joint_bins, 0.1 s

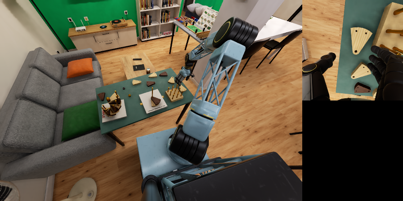R joints 43 49 21 93 -23 42 -117, 691 -352 840, -1 0 -100, -26 97 1, 101, tips 0 -63 176, 30 61 178, 0 61 178, -30 61 178. Torso joints 499. Base. Camera 9 185 1639, 54 -14 -83, -25 -97 0

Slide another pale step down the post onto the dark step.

126 130 126 128 126 125 129 171 128 128 128 128 128 128 128 128 128 128 128 128 128 128 128 128
